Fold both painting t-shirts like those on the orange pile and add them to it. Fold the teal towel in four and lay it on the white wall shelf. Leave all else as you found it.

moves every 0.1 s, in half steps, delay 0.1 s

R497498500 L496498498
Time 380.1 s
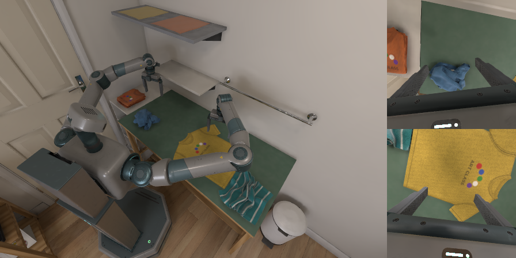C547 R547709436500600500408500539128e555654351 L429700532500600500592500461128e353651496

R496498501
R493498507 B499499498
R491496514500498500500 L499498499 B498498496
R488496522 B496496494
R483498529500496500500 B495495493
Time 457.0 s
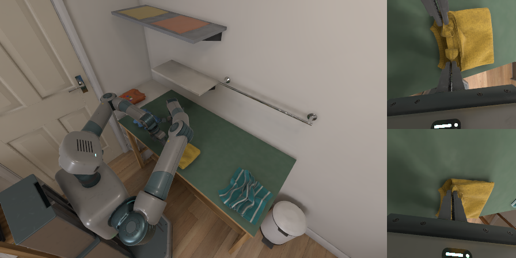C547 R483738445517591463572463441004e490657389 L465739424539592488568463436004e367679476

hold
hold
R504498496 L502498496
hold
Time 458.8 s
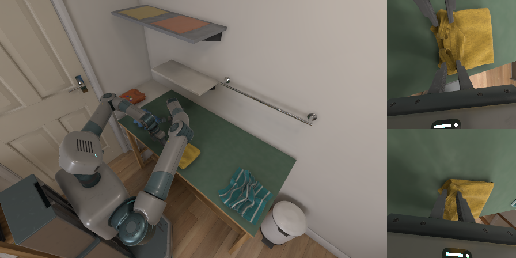C547 R483739445517591463572463441026e490658389 L465738424539591488568463437026e367679476

R491470502505500506500 L493470504505500506500
R491460505507500507500 L490460507507500507500
R493458504508502509495 L494458505508500509495
R508468490512502513500 L509468492512498513500
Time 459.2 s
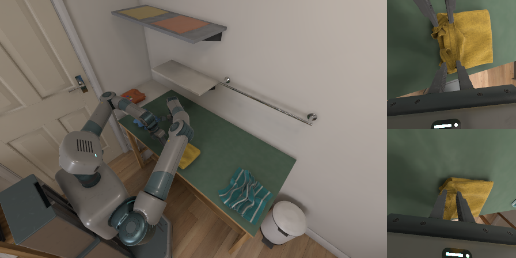C547 R482734446514593465573467440024e491654388 L463734425536593491569467436026e368674476

R527480476516502518496 L527480476516498518496
R542488462519502521500 L539490462519498521500
R546492458519502524496 L543492458520498522496
R542490460519504524500 L542490460520498522500e626448464
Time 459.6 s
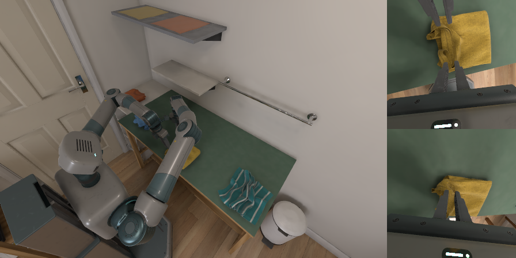C547 R487731443504596474575480437013e508647378 L468730421526597499572480434013e387667473

R537490461517504522500 L539490462519498521500e621456458
R526492472513502515500 L527492473515498514500e582468469
hold
L503498494
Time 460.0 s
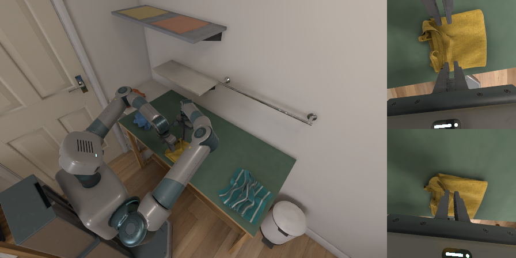C547 R493729437493598483575495435013e521645368 L474729416515598510575495434013e402660467

hold
R499498499
R500500497500500500496 L500500497500500500496
R498510491500500503500 L503512500503500500500
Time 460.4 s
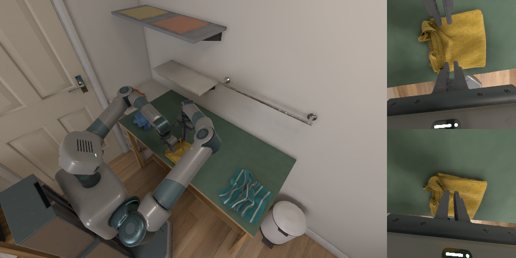C547 R492729437492598484576495435012e521645368 L474729416515598510575495434011e403660467

R495524488498500507500 L504524502506500500500
R492534485497500508500 L508534503507500499500
R492538485498502510492 L508536503510500499492
R491536484498502510500 L510536505510500499500
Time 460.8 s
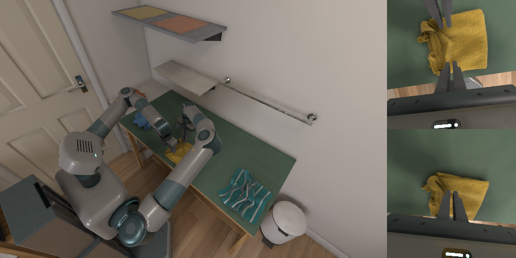C547 R492734436489598482576497435000e523649367 L475734416515598513575497434000e405663466

R489534485498502510500 L507534505510500499500
R486524496 L497526508
R481512506 L485514513
R477504516 L478504517
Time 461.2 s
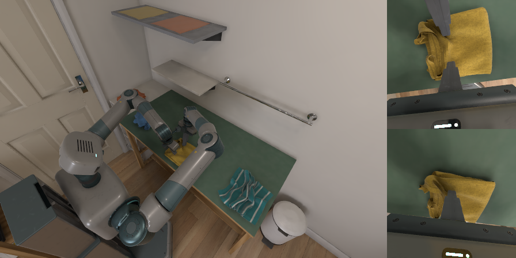C547 R490739434484597482575500434000e524653368 L476739417515597518575500434000e406665466

R474502518 L475502520
R475502520 L475502520
R476502519 L476502519
R476502519 L475502520
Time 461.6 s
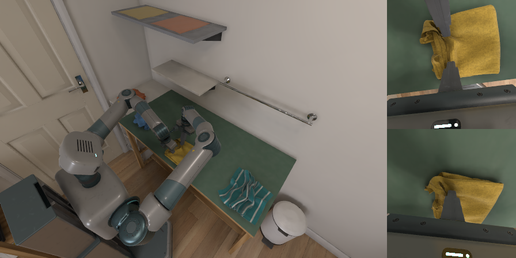C547 R486740438484597481575500434000e520654371 L472740421516597518575500434000e401666469

R475502520 L475502520
R475504520 L474504518
R475504520 L474504518
R474504518 L475504520
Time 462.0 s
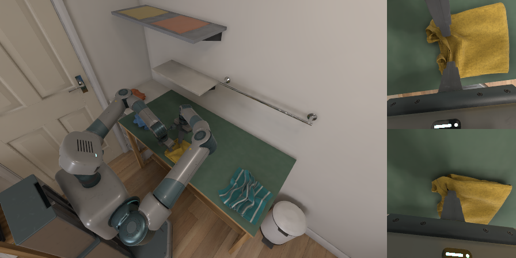C547 R482741441484597481575500434000e516656375 L467741425516597518575500434000e395667471

R474502518 L475502520e467502508
R475502517 L476502519e467500508
R478504517 L478502517
R478504517 L478504517
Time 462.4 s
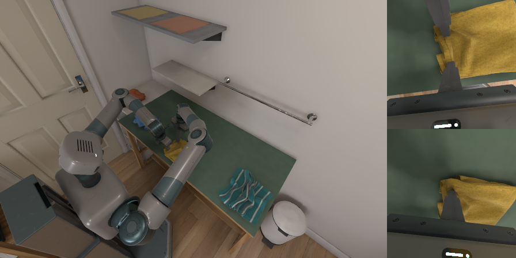C547 R477742445484597481575500434000e512658378 L463742429516597518575500434000e389667472

R478504517 L478504517
R479504516 L478504517
R479504516 L478504517
R474504518 L476504519
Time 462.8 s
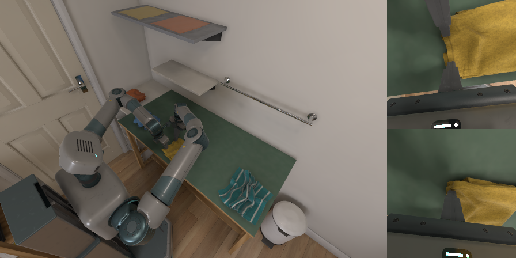C547 R473743449484597481575500434000e508659381 L459743432516597518575500434000e383668474

R472504523 L471504521
R468504524 L468504524
R472498525501500499519 L469498525500500500519
R486468523 L481470515
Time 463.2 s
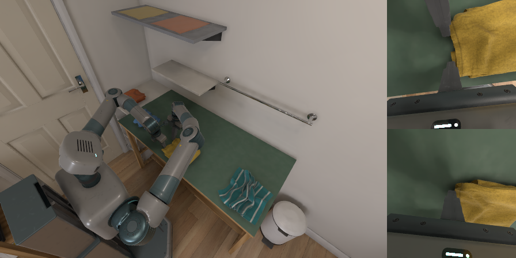C547 R469744453484597481575500434003e502662385 L454744436516597518575500434003e375669475

R507436520500500500521 L493436504500500500521
R520410517 L503410494e498442491
R525408513 L506406492
R518434508 L505434493
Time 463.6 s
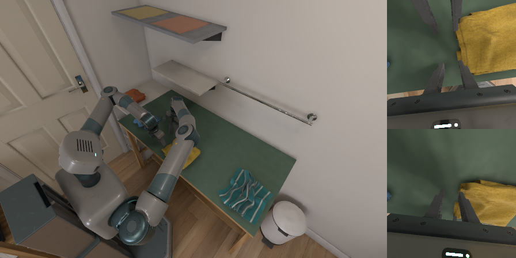C547 R469733457484597481575500434039e497658386 L453733438516597518575500434039e373661474

L502466496
R501490499
hold
hold
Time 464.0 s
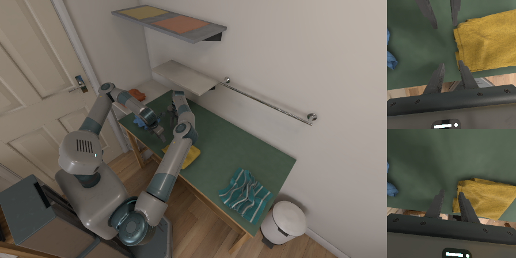C547 R471727458484597481575500434039e496656386 L453727437516597518575500434039e373659473

hold
hold
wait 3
R528494475503492500500 L510498491501498501500
R555490453506486500500e566468459 L521498484500498503504
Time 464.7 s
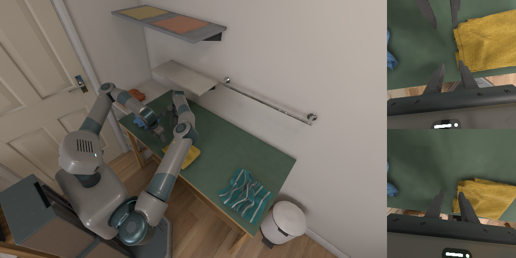C547 R471727458484597481575500434039e497656386 L453727437516597518575500434039e374658473

R578486437507480499500e588462442 L528498477498500504500
R583486433507480499503 L531498475497500506504
R580486436507478499500 L530498476
R578486437507478499500 L528498477498500504500
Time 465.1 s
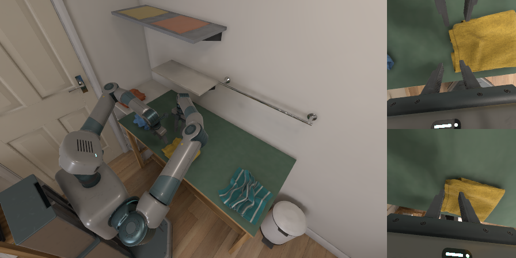C547 R484726448487598484582502443042e513649375 L458727434513598517575501434044e382658472

R580486436506478500500 L528498477498500504500
R580488436506478500500 L530498476497500506504
R581486435506480500500 L530498476
R580488436507480499500 L531498477497500503500
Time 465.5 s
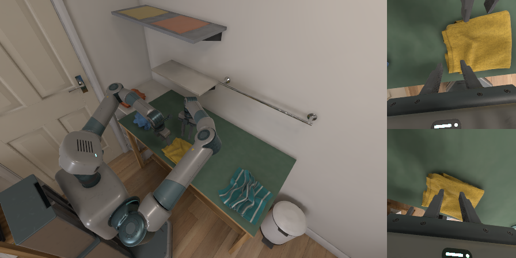C547 R497724438489598486589504455042e526646363 L463727430510598515575502434048e389657471

R580486436506480497500 L528498477497500503500
R578488437506478497503 L530498476497500506504
R578486437506478497500e550492430 L528498477
R580486436506478500500e549494429 L530498476498500504500
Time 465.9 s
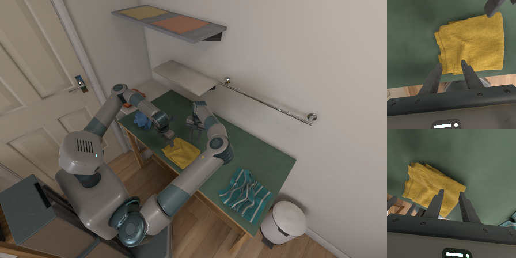C547 R511722427491599489594504466045e536644350 L468727427508599513575503434052e397657468

R580486436506478500500 L528498477497500503500
R580488436506478500500 L530498476496500504500e539494484
R577490436506474497500 L539502475496500504500e548500481
R574492436506468497500 L548506473497500506500
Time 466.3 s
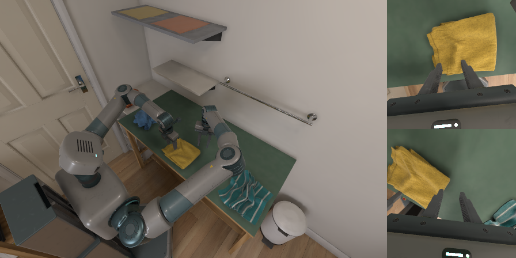C547 R526720416493599492598506480045e545643336 L473727423505599511575504434052e403656466

R571492436506464497500 L554508470497500506500
R571494436506462497500 L555510472497500506500
R571494436504462496500 L555510472497500506500
R570492434503462497500 L555512472
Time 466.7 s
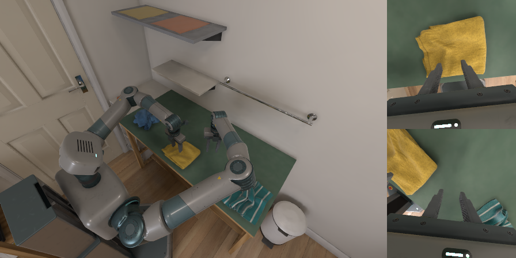C547 R538719405496600495600504501045e551645323 L483729418501600509575505434052e415658461

R570492437503462497500 L555510472497500506500
R568492436504462499500e522514432 L555510472
R568494436506462497500e519512429 L555510472496500504500
R568494436506462497500e516512429 L555510472496500504500
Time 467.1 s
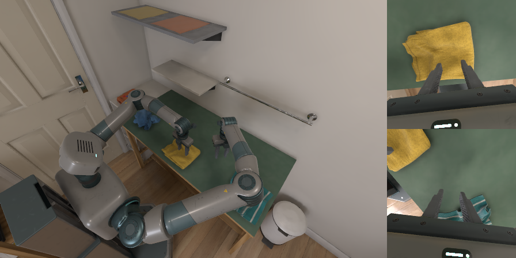C547 R551718394498600496597503524045e555647310 L493731413498600507575506434052e425660455

R570494437506462497500 L555510472496500504500
R565492441504464496500 L552510474497498506500
R545494457503474497500 L536506481
hold
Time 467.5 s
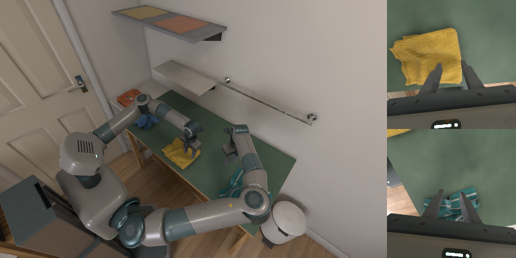C547 R563717384500600500589500545045e558650298 L503733408494600505575508434052e434662448

hold
R496496501
hold
hold
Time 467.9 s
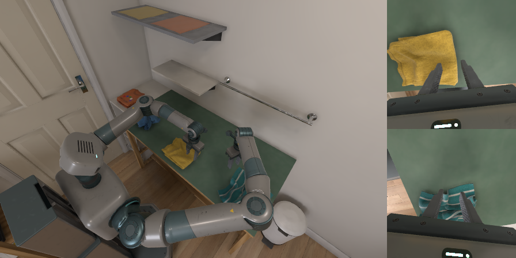C547 R565717382500600500588500548045e558650297 L504733408494600505575508434052e435662448

hold
R496498501 L497498500
L496498501
hold
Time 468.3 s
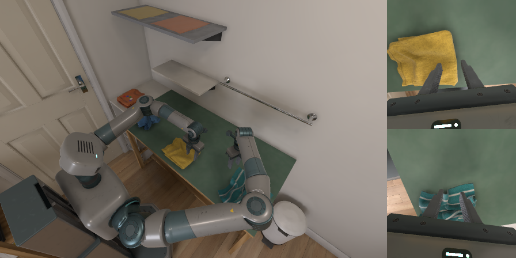C547 R565717382500600500588500548045e558650297 L504733408494600505575508434052e435662448

hold
hold
L497510500
L497522500
